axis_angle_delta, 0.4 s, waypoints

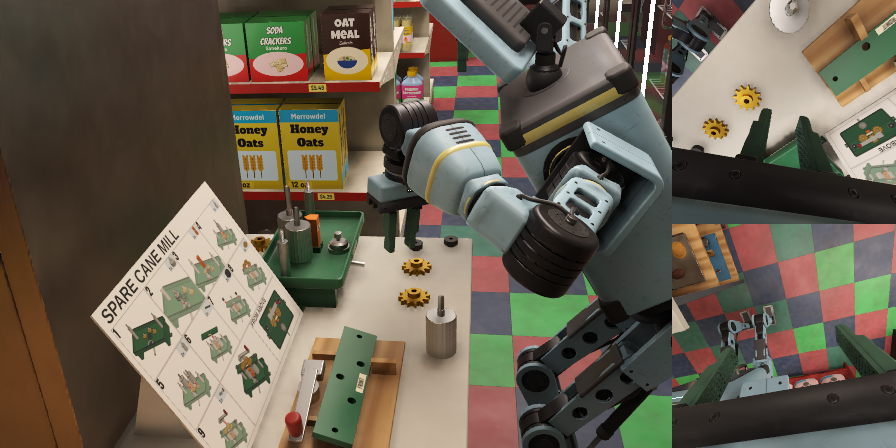R 293 -318 299, 0 0 -100, 0 -100 0, 110. L 377 361 162, 9 -1 -100, 80 59 7, 29. Base. Camera 247 1469 741, 19 -88 -44, -98 -18 -7

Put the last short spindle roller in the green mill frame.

right position: 0.0 0.0 0.0
left position: -4.5 0.8 -1.9; rotation: 0.07 0.17 -0.98 29.6
base: 0.0 0.0 0.0
